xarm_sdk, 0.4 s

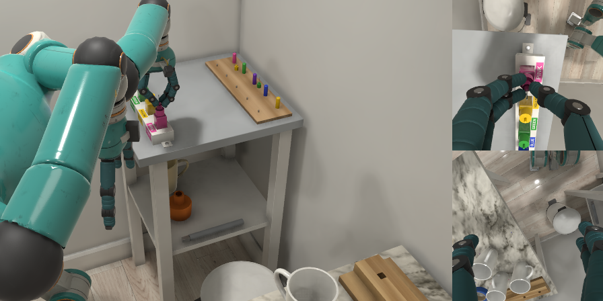R 331 -184 241, 0 0 -100, 0 100 0, 126, tips 0 -75 146, 12 74 147, -12 74 147. L 346 299 113, 0 -1 -100, -91 -41 1, 3, tips 0 10 146, 12 -10 147, -12 -9 147. Base. Camera 504 -875 847, 1 80 -60, 100 0 2
right.set_servo_cartesian([331.0, -184.3, 240.8, 180.0, 0.0, -180.0])
right.set_gripper_position(850)
right.move_thumb(0.0, -74.9, 145.6)
right.move_index(11.5, 73.6, 146.7)
right.move_middle(-11.5, 73.6, 146.7)
left.set_servo_cartesian([346.0, 298.9, 113.0, 179.6, -0.5, -65.8])
left.set_gripper_position(19)
left.move_thumb(0.0, 10.4, 145.7)
left.move_index(11.5, -9.8, 147.1)
left.move_middle(-11.5, -9.3, 147.0)
base.move(0.0, 0.0, 0.0)

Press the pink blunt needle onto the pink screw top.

left.set_servo_cartesian([345.8, 297.9, 109.7, 179.6, -0.4, -65.8])
left.set_gripper_position(3)
left.move_thumb(0.0, 3.0, 143.0)
left.move_index(11.5, -3.1, 144.7)
left.move_middle(-11.5, -2.3, 144.7)
base.move(-0.1, 0.0, 0.0)
